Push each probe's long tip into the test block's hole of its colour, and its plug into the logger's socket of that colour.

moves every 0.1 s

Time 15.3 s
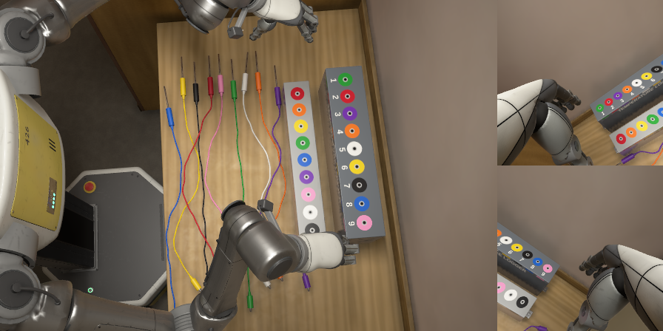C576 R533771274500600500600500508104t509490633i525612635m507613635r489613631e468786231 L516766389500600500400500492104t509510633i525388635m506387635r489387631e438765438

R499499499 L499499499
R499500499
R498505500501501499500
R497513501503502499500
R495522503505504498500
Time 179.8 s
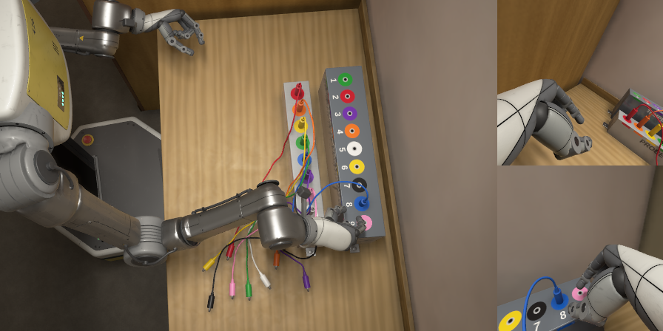C576 R559812298542576550582492444014t515530634i516572635m507547575r489543570e436814281 L462825414566550444436500424013t515470634i517429635m507453580r489456571e325813423

R458492475482496508500m500500502r500500501
R457498476482496509500m500500502e482496466
R456501476482496509500
R456505476482495509500m500500502
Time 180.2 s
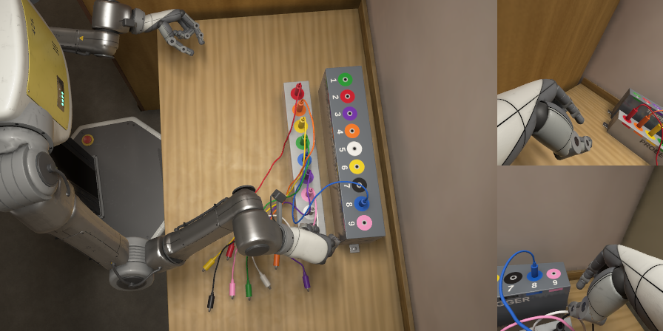C576 R539810285529592528587487451013t515530634i516572635m507547579r489543571e429813268 L462825414566550444436500424013t515470634i517429635m507453580r489456571e325813423

R456507477482495509500
R457509478482496509500
R457511479482496509500
R457513479482496510500
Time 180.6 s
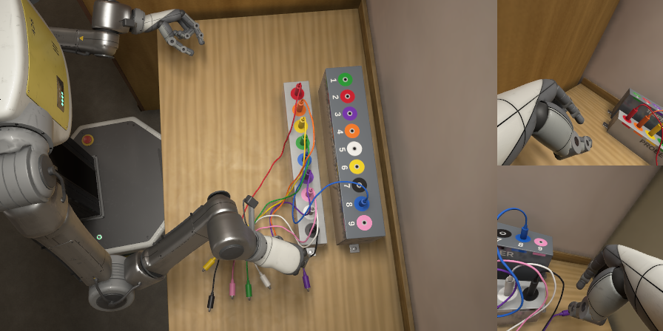C576 R522814275517598505591486460013t515530634i516571635m507547580r489543571e418812257 L462825414566551444436500424013t515470634i517429635m507453580r489456571e325813423

R457514479482496510500e471492474
R457516479481496509500e470491475
R457518480481496509500e468491478
R458520481482496509500e467491482
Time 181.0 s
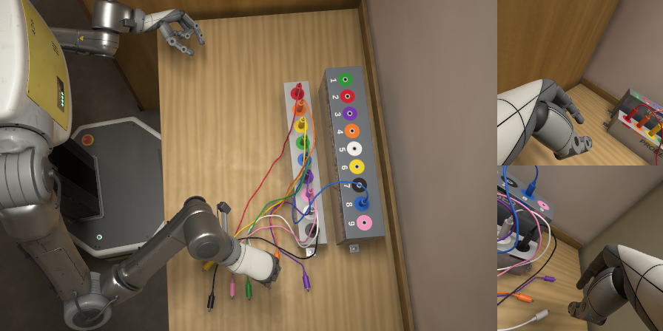C576 R504820265505598480594488468013t515530634i516571635m507547580r489543571e405809247 L462825414566551444436500424013t515470634i517429635m507453580r489456571e326814424

R459521481482496509500e467489483
R460524482482496509500e467489485
R461526482482497508500e469489487
R463530483482497508500
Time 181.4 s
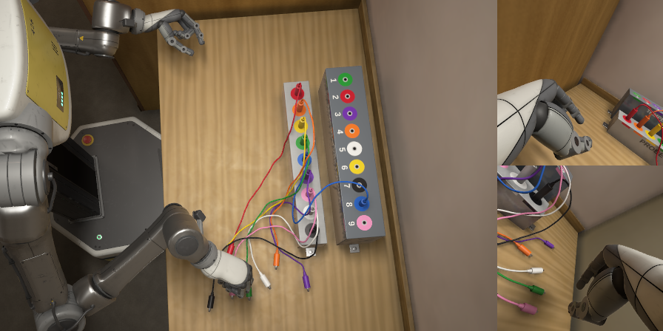C576 R487830256496590456597492476013t515530634i516571635m507547580r489543571e391804241 L462825414566551444436500424013t515470634i517429635m507453580r489456571e326814423

R465533485482497509500
R471536488483496509500
R477537491485496507500
R485534494489498505500e494500502
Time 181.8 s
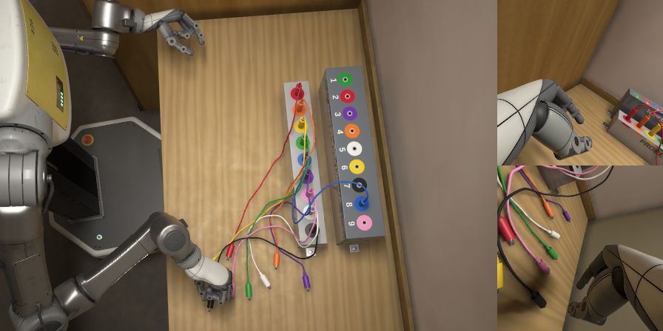C576 R475844250490575435598498482013t515530634i516571635m507547580r489543571e382802240 L462825414566551444436500424013t515470634i517429635m507453580r489456571e326814423

R492529497493499503500
R497518500496499502500
hold
R499500501
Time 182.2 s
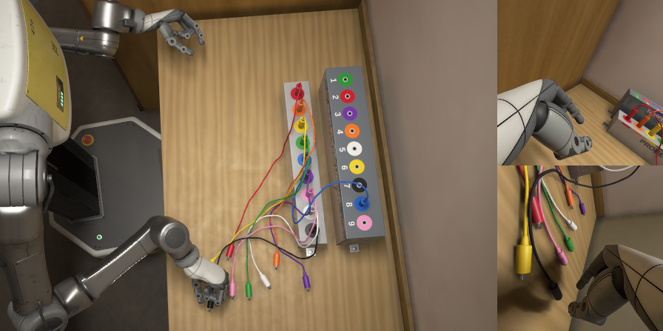C576 R473852249488570430599500484013t515530634i516571635m507547580r489543571e382803241 L462825414566551444436500423013t515470634i517429635m507453580r489456571e326813423

hold
hold
R500508500501498500500
R499518500501496500500
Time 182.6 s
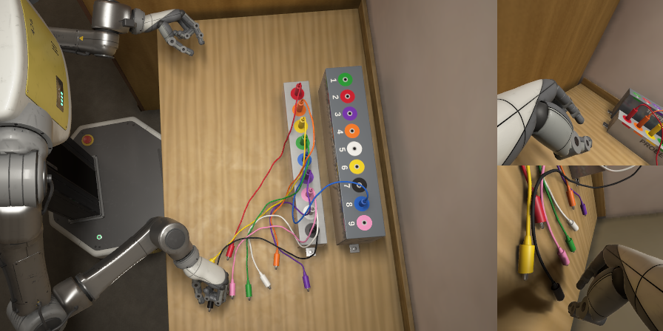C576 R473854248489571430599500485013t515530634i516571635m507547580r489543571e382803241 L462825414566551444436500424013t515470634i517429635m507453580r489456571e326813423

R499522500501496500500
R499519501501497499500
R499514501
R499509501500499500500
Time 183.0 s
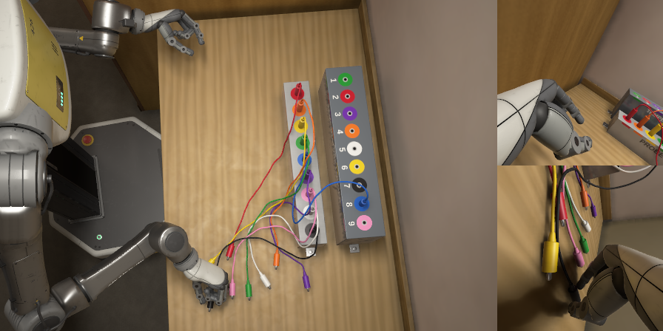C576 R473862248492571430599500489013t515530634i516571635m507547580r489543571e381803241 L462825414566551444436500423013t515470634i517429635m507453580r489456571e326813423

R500504500
R500501500
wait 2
Rt500503500i500498500
Rt501505500i501496500
